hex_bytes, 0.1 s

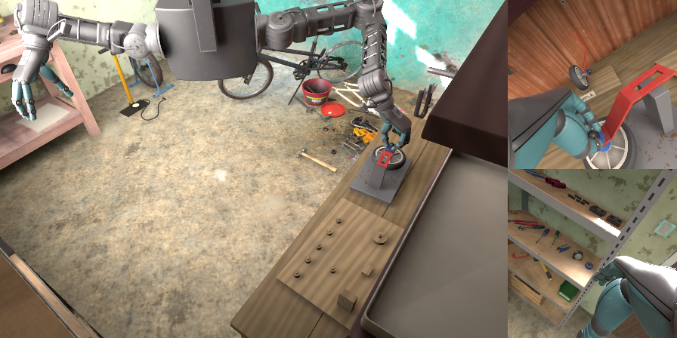R -562 479 757, 12 99 -8, -49 -1 -87, 96, tips 15 -12 123, 21 106 124, 4 106 125, -13 107 122. L 416 770 865, -1 100 0, -85 -1 52, 10, tips 16 -34 124, 24 -58 125, 6 -60 126, -10 -41 57. Base. Camera 882, -4 70 71, 100 6 0

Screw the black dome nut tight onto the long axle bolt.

8008008008008008000008008008008008008008008008008008008007FF80D8017F9808A2CFFF8008008008008008008008008008007F37F4800800800
